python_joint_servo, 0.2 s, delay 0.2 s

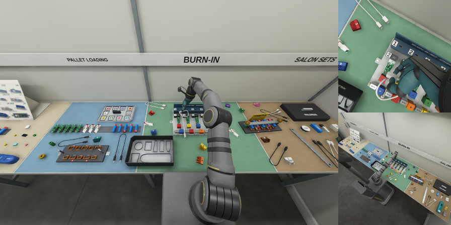R joints 11 62 29 45 -12 87 25, 545 68 114, -72 33 -61, 62 -9 -78, 3, tips 15 28 90, 15 49 92, 6 37 53. Torso joints 548. Base. Head 0 48. Camera 19 159 698, 67 0 -74, 0 -100 0
arm.servo_j([0.199, 1.076, 0.500, 0.793, -0.203, 1.525, 0.429])
arm.gripper.move(0.003)
arm.move_thumb(0.015, 0.028, 0.090)
arm.move_index(0.015, 0.049, 0.092)
arm.move_middle(0.006, 0.037, 0.053)
torso.move(0.548)
base.move(0.000, 0.000, 0.000)
head.move(0.000, 0.839)

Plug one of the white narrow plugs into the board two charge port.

arm.servo_j([0.203, 1.077, 0.506, 0.791, -0.202, 1.521, 0.402])
arm.gripper.move(0.000)
arm.move_thumb(0.016, 0.042, 0.082)
arm.move_index(0.018, 0.034, 0.082)
arm.move_middle(0.006, 0.038, 0.053)
